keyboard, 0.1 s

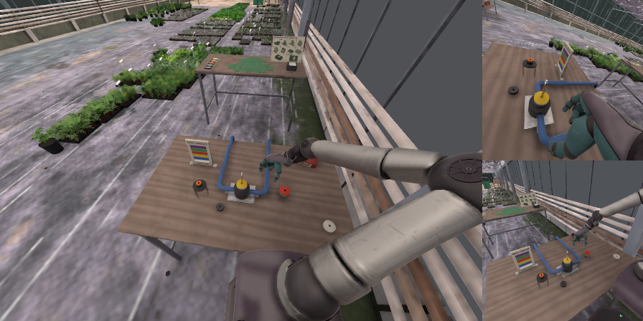R 124 601 443, -18 96 -20, -72 0 69, 42, tips 15 7 124, 15 86 126, 7 43 74, -10 40 66, -21 40 59. Base. Camera 778, 0 75 66, 100 0 0

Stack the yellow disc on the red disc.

> a20 r10 w1 q2 x1
